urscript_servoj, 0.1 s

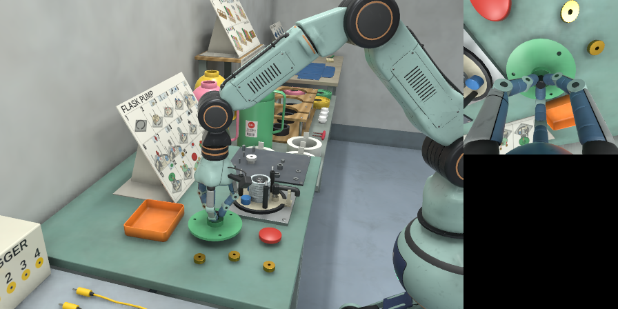R joints -19 26 93 -5 52 -14, 480 165 59, 0 -1 -100, 82 58 0, 10, tips 0 -13 146, 11 6 146, -11 6 146. Torso joints 189. Base. Camera 222 915 568, 26 -87 -41, -96 -29 1
servoj([-0.3270, 0.4481, 1.6172, -0.0830, 0.9034, -0.2410])
rq_move(237)
set_thumb([0.000, -0.013, 0.146])
set_index([0.011, 0.006, 0.146])
set_middle([-0.011, 0.006, 0.146])
set_torso([0.189])
set_base([0.000, 0.000, 0.0000])

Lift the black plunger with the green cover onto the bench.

servoj([-0.3246, 0.4679, 1.6319, -0.0826, 0.8640, -0.2415])
rq_move(255)
set_thumb([0.000, 0.001, 0.138])
set_index([-0.008, -0.004, 0.133])
set_middle([0.009, -0.005, 0.133])
